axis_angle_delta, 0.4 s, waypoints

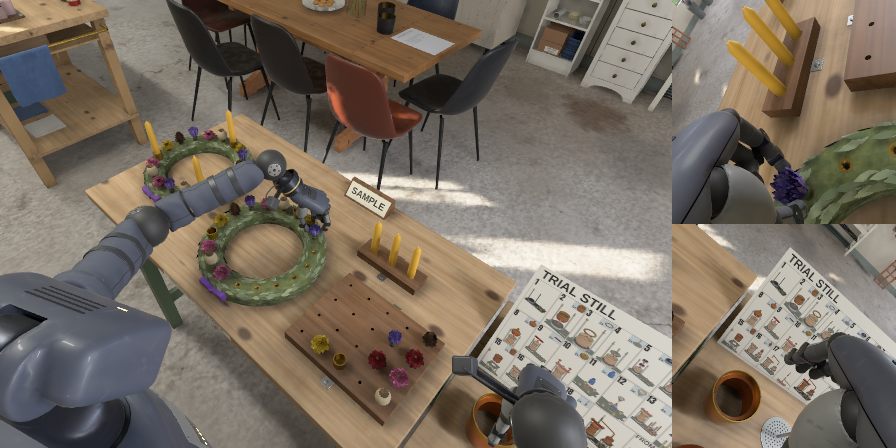R 469 -363 216, 0 0 -100, 100 0 0, 96, tips 15 -12 123, 21 106 124, 4 106 125, -13 107 122, -28 104 102. L 649 220 46, 0 0 -100, -60 80 0, 15, tips 15 -26 124, 15 -67 125, 7 -45 62, -10 -43 56, -22 -42 51. Base. Camera 104 -287 869, 53 42 -73, 65 -76 4

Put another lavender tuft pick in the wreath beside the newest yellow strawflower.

right position: 0.0 0.0 0.0
left position: -0.1 -0.2 1.4; gripper: 1.9; thumb: 0.0 0.4 0.0; index: 0.0 -0.4 0.0; middle: 0.0 0.0 0.0; ring: 0.0 0.0 0.0; little: 0.0 0.0 0.0
base: 0.0 0.0 0.0
